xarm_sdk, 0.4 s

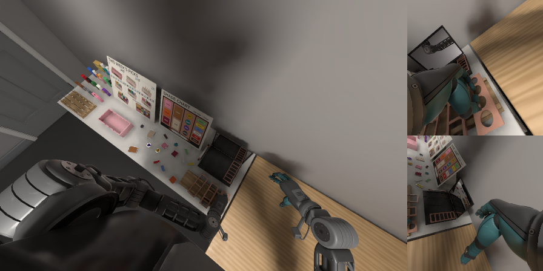R 379 -233 264, 0 1 -100, 70 71 1, 96, tips 15 -12 123, 21 106 124, 4 106 125, -13 107 122. L 197 -93 27, 0 -1 -100, -100 -3 0, 4, tips 17 -33 107, 18 -61 108, 7 -44 74, -10 -40 66. Base. Head 35 69. Camera 206 32 897, 30 21 -93, 57 -82 0
right.set_servo_cartesian([379.0, -233.1, 263.7, 179.5, -0.3, 135.2])
right.set_gripper_position(850)
right.move_thumb(15.0, -12.1, 123.1)
right.move_index(21.1, 105.7, 124.2)
right.move_middle(4.0, 106.4, 125.3)
right.move_ring(-12.5, 106.7, 121.6)
left.set_servo_cartesian([197.2, -92.7, 26.9, -179.9, -0.8, -88.4])
left.set_gripper_position(36)
left.move_thumb(17.4, -33.0, 106.7)
left.move_index(18.1, -60.5, 108.1)
left.move_middle(6.6, -43.6, 73.9)
left.move_ring(-10.3, -40.4, 66.3)
base.move(0.0, 0.0, 0.0)
head.move(34.9, 68.8)

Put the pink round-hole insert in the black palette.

right.set_servo_cartesian([378.8, -233.1, 263.7, 179.5, -0.3, 135.2])
right.move_thumb(14.9, -12.0, 123.1)
right.move_index(21.1, 105.6, 124.2)
right.move_ring(-12.6, 106.7, 121.6)
left.set_servo_cartesian([195.8, -93.1, 11.5, -180.1, -0.4, -89.0])
left.set_gripper_position(37)
left.move_thumb(17.5, -32.8, 106.7)
left.move_index(18.1, -60.5, 108.0)
left.move_middle(6.6, -43.7, 73.3)
left.move_ring(-10.3, -40.4, 66.4)
base.move(0.0, -0.1, 0.0)
